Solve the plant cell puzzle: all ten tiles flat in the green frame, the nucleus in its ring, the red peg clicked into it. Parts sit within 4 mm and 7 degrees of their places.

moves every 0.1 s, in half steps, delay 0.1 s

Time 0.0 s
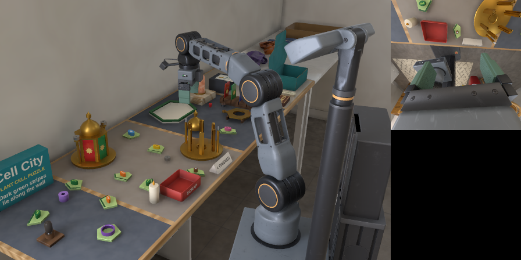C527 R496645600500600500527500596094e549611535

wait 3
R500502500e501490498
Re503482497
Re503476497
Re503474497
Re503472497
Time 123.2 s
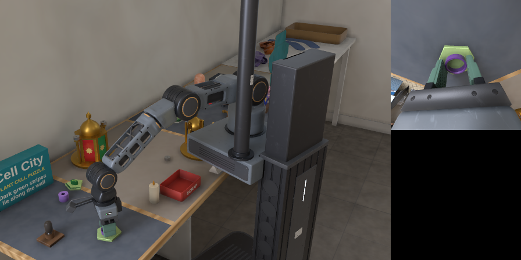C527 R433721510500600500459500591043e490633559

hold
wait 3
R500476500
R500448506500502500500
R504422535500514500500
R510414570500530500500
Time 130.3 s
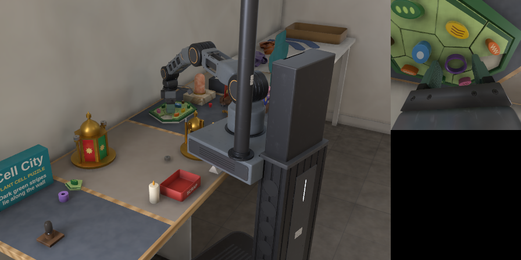C527 R471719740500600500507500400063e509627676

R486422467500480500500
R476418434498460499500
R463428409500444500500
R459444398500436500500
R457458391498434499500
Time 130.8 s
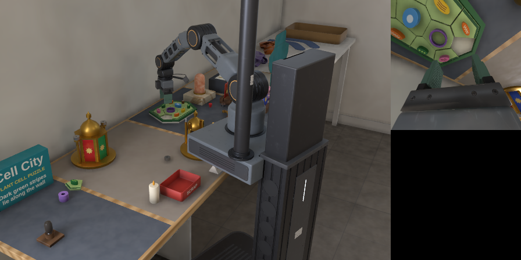C527 R465700725499600501538501408063e508607669

R458464389498432499500
R458472389500432500500
R459476392500432500500
R462484403498440499500
R467490419498448499500
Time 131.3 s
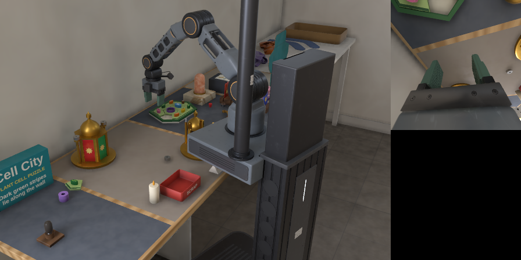C527 R454692696500600501585501447063e504591652

R474498438497462500500
R481504457499474502500
R490504478500486500500
R498502493
hold
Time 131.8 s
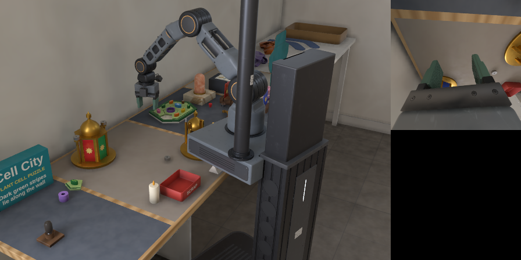C527 R449692684500600501596500471063e502588645

hold
hold
R500500500 B499500500
B492500505
B479500515
B465499531
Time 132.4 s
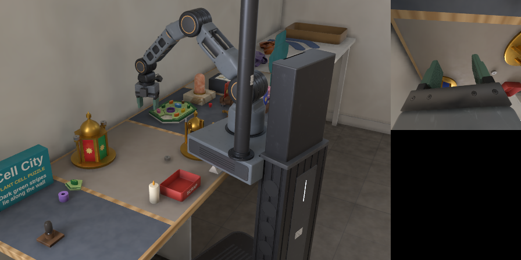C527 R450692684500600500596500471063e503588644

R501496493 B453497547
R498498493500498500500 B445496553
B440496553
B440496551
B444496548
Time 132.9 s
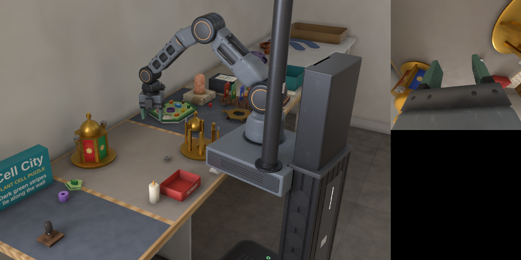C527 R458692651500600500599500484063e515588619

B452496540
R499502504 B463497529
B477497516
R498502506
hold
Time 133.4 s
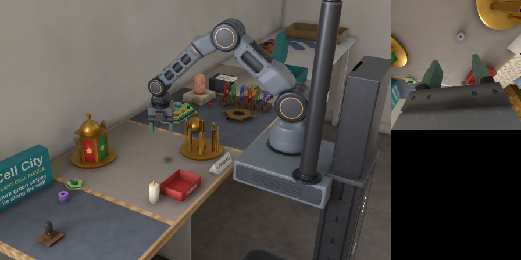C527 R469692622500600500600500497063e530588598

hold
hold
hold
R500500500
hold
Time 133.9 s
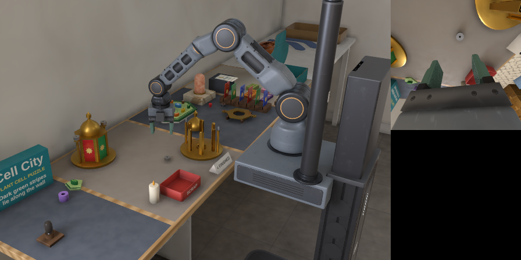C527 R469692622500600500600500496063e530588598

hold
B502500502
B510500509
B523500522
B537501539
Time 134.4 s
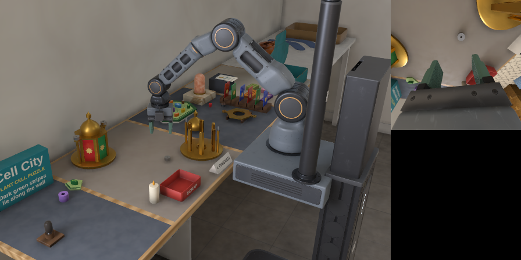C527 R467692623500600500600500497063e529588599

R496502499 B548503556
B556504564
B560505565
B561505563
B558505559
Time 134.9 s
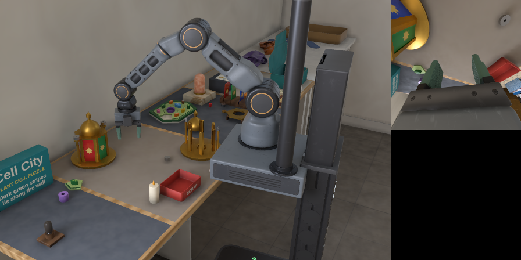C527 R434692611500600500599500515063e502588599

B550504550
B539504538
B527503524
B513502509
R503500503
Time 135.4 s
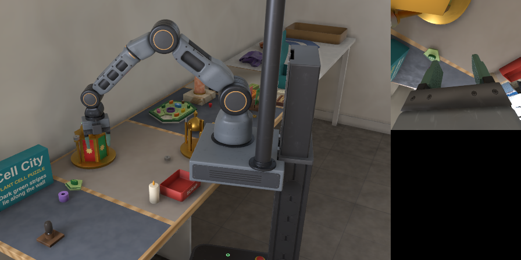C527 R410692596500600500595500530063e477588593

R503498503
hold
hold
hold
hold
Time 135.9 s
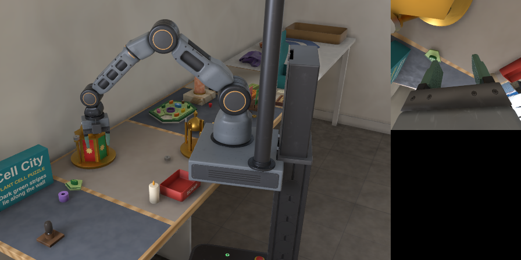C527 R411692597500600500596500530063e476588594

R494506479500482500474 B500500500
R484510457500462500500
R472516441500446500500
R460522439500434500500
R449528445500428500500
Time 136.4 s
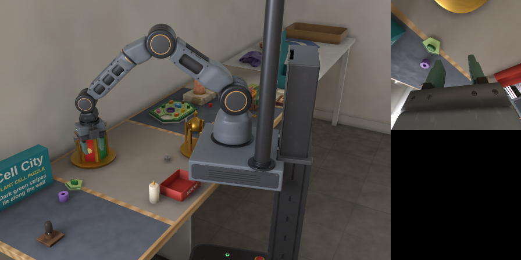C527 R406694588500600500582500557045e474591590

R443530453500428500500
R442532466499438502500
R446534480499448502500
R460532489500464500500
R473530495500478500500
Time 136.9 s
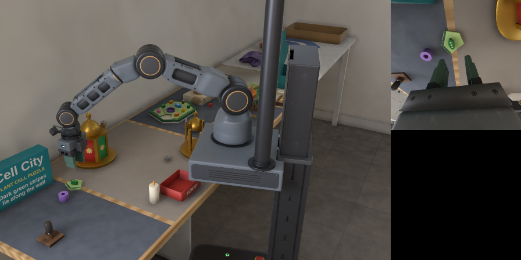C527 R392703578500600500538500592037e464607585

R486518498
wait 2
R502500501500500500500
hold
R500504500
R501524498500496500500
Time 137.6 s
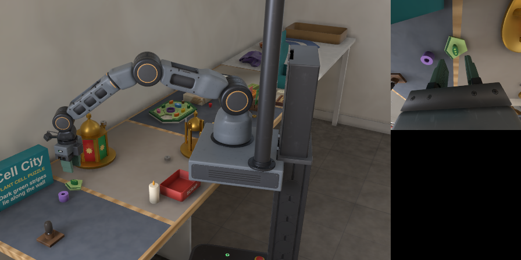C527 R389706578500600500532500595037e462613584

R501548498500492500500
R500562500
R498560499
R500546500
R500528500
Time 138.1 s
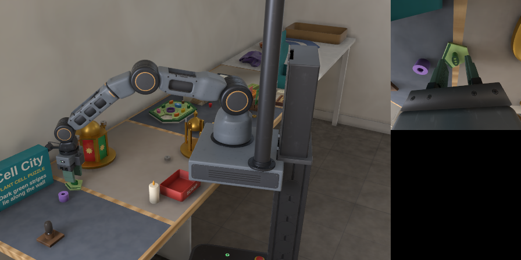C527 R389718578501600500529499596037e460621584

R500512500
R500504500
hold
hold
R500500500500498500463
hold
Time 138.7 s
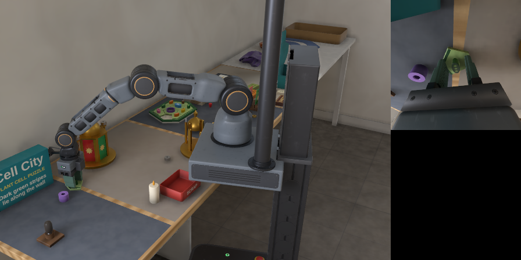C527 R389722578500600500529500596037e459624584

hold
hold
hold
hold
hold
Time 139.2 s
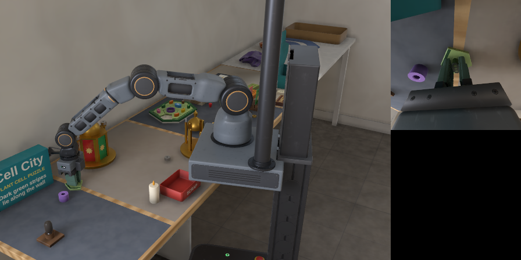C527 R389722578500600500528500596015e459624584

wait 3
R500474500
R505444504
R525414517
R550400533500502500500
R577408551
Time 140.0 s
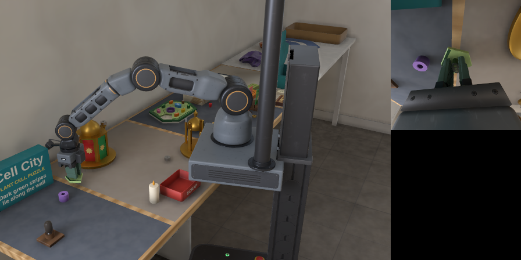C527 R391712579500600500528500596015e462614585

R595430567
R605450578
R604462585
R603472592
R600478598
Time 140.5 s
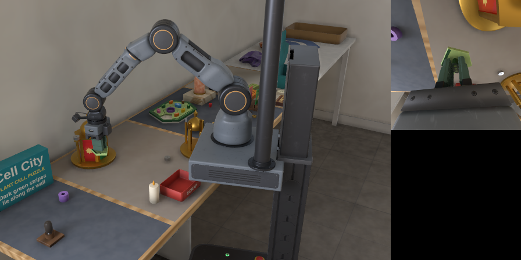C527 R416694596499600500529500596015e478586593

R596484603500502500500
R592490607
R586494612501502498500
R579496616
R572500621
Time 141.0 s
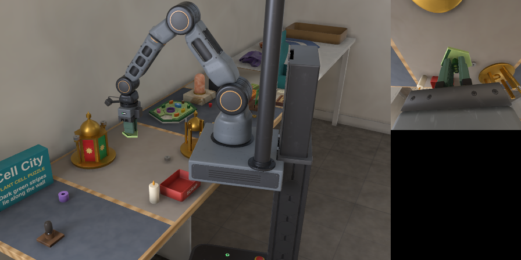C527 R441690623499600500530500595015e493575606

R567504624501502498500
R561508628
R553510631
R545512634
R538516636500502500500
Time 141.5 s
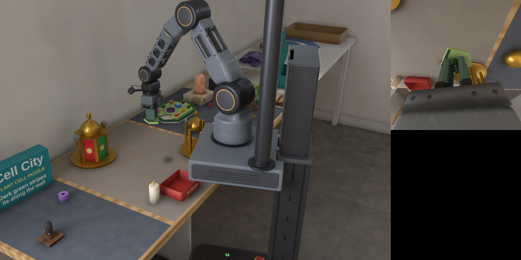C527 R458691656500600500531500595015e500576621

R532520637
R525522639
R519524639
R514530639
R508536637
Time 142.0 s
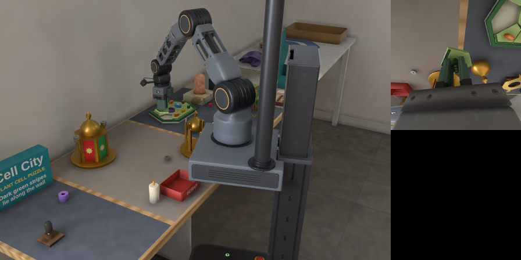C527 R466696692500600499531501595015e501589640

R502544632503502500500
R500556606
R498564575
R498560538
R498552514
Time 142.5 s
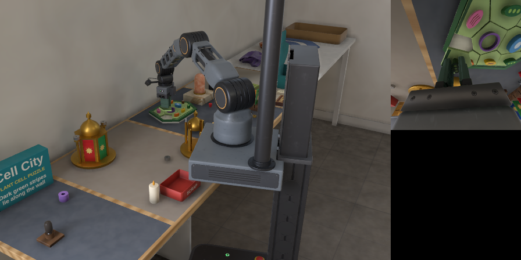C527 R467708721500600500532500595015e501614657

R500530503
hold
hold
R500502500
hold
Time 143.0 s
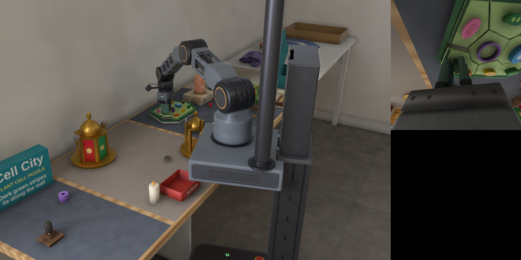C527 R467715723500600501532499595015e500620659

R501508498
R503514500
R503518500
R502514501
R500510500
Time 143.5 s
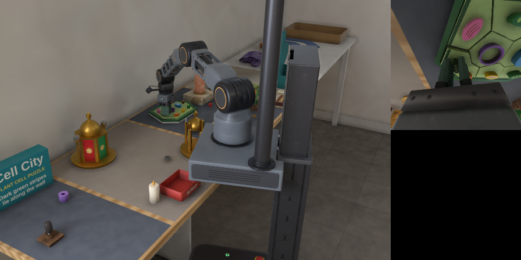C527 R467718723500600500532500595015e500622659

R498508499
R498508499
R498508499
hold
R500502500
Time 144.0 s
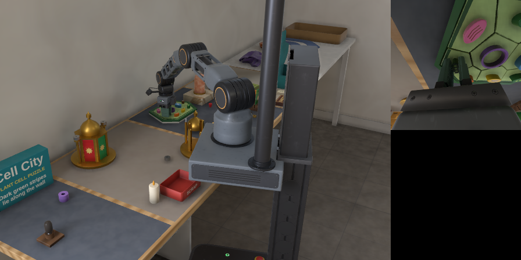C527 R467720723500600500532500595015e500624659

hold
hold
R500502500500500500520
R500500500
hold
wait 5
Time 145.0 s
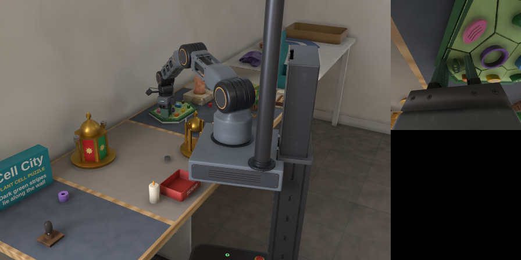C527 R467720723500600500532500595035e500624659

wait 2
R500474500500500500520
R501448493500498500500
R502426462500492500500
R502420425500488500500
R498430395500482500500
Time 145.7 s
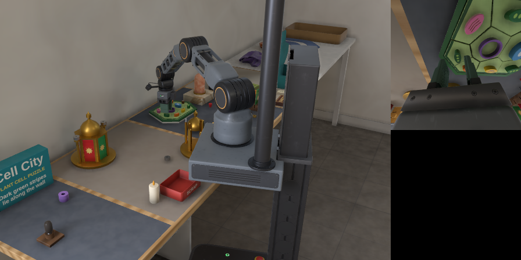C527 R467711720500600501530500595035e500614657

R496450377498478499500
R492466369498476499500
R489474366498476499500
R485480365497474500500
R481484367497474500500
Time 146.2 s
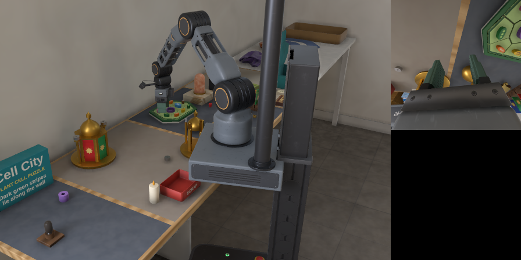C527 R466697688500600501511499599055e501588639

R474486366498474499500
R470488367500474500500
R464492368500474500500
R460496370498474499500
R453498371497472500500
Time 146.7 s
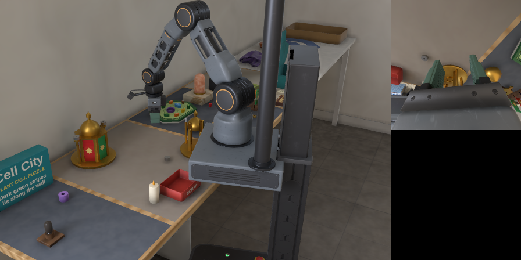C527 R458694654500600501488499599055e499577620

R449498373497472500500
R443498376498474499500
R439502378500474500500
R432504380499472502500
R428506382497472500500
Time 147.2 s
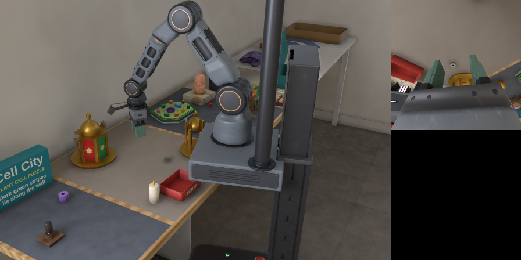C527 R444693621500600501464499593055e492575605

R421506386497474500500
R419508389500474500500
R416510392500474500500
R411512396499474502500
R407514400499474502500
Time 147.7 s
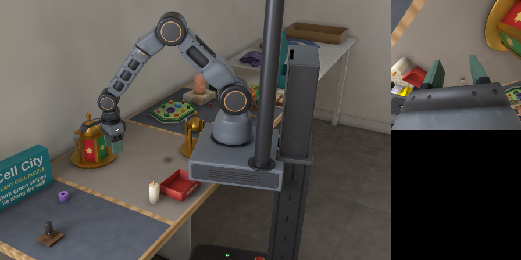C527 R424695591500600501442499582055e481583591

R404518403499474502500
R401522406498474499500
R400524410498476499500
R410526424499480502500
R425528437499482502500
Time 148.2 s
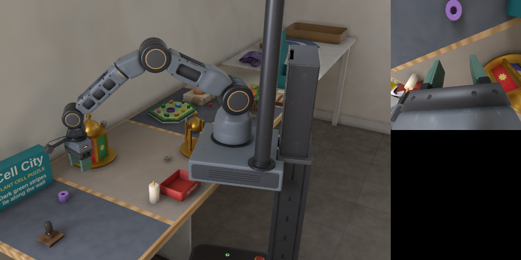C527 R398699566501600500425500566055e467603579

R447532457499488502500
R466532473499492502500
R482520487
hold
hold
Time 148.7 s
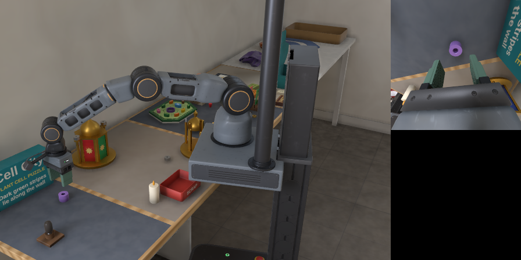C527 R385706556500600500419500559055e461623574

hold
R500524500
R500548500
R500562500
R500556500
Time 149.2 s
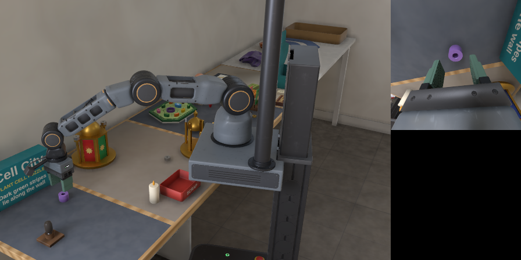C527 R385713556500600500419500559055e460626573

R502542501
R500528500
hold
R500504500
hold
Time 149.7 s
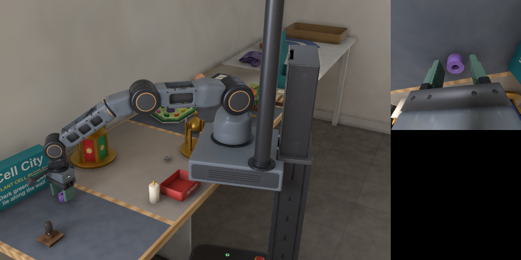C527 R385721556500600500419500559055e459634573

hold
R500500500500500500460
R500500500500500500460
R500500500500500500460
R500500500500500500460
R500500500500500500460
hold
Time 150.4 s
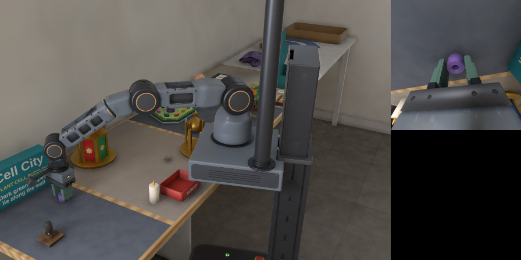C527 R385721556500600500419500559034e459634573

hold
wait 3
R500474500
R503444505
R523418528500504500500
R548410555500510500500
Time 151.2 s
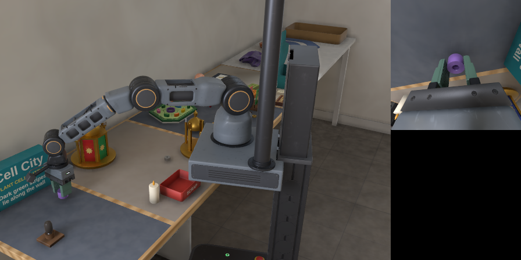C527 R385716556500600500419500559033e460629573

R569420579500516500500
R581442589501518498500
R577464585501516498500
R566476576501514498500
R552486559500512497500
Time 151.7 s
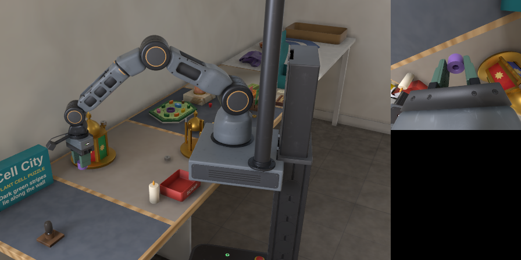C527 R402698576499600500427499568033e470597583

R537492543500510497500
R518498521
hold
hold
R500500500
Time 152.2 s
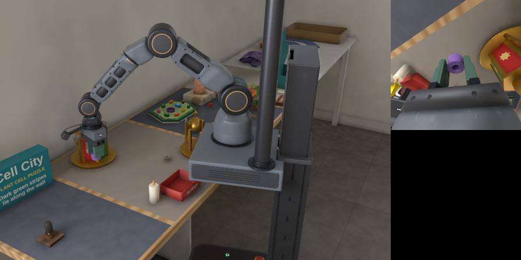C527 R411696585500600500432500573033e475590588

B499500499
B492500492
B478500480
B463501465
R504496501 B451502454
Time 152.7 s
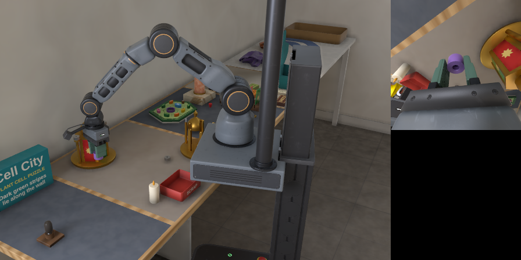C527 R414696587501600500434500575033e478590589

R503498503 B444503448
B443503449
B448502454
B457502463
B470501474
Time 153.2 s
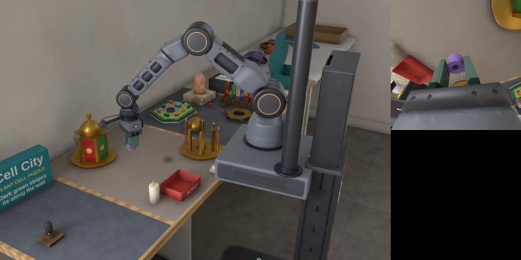C527 R444696604500600500448500585033e507590593

R497502500 B485500488
R496502499
R496502499
hold
hold
